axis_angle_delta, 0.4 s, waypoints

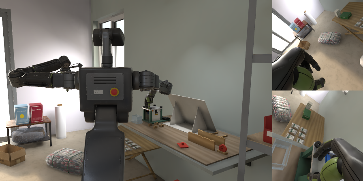R 697 -252 148, 0 1 -100, 95 31 0, 38, tips 17 17 125, 24 70 125, 7 71 125, -10 41 66, -21 39 59. L 329 329 353, 0 0 -100, -94 -34 -1, 9, tips 15 -29 124, 15 -64 125, 7 -44 74, -10 -40 66, -22 -39 60. Base. Camera -1280 -187 571, 99 2 -14, 2 -100 0

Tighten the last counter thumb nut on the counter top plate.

right position: 1.8 -1.5 -0.1; rotation: -0.40 -0.91 0.08 0.3; gripper: 2.8; thumb: -0.2 1.0 -0.1; index: 0.0 0.0 0.0; middle: 0.0 0.0 0.0; ring: 0.0 0.0 -0.1; little: 0.0 0.0 0.0
left position: 0.1 0.0 -0.1; rotation: -0.62 0.78 -0.12 0.1; gripper: 0.9; thumb: 0.0 0.0 0.0; index: 0.0 0.0 0.0; middle: 0.0 0.0 0.0; ring: 0.0 0.0 0.0; little: 0.0 -0.1 -0.1
base: 0.0 0.0 0.0
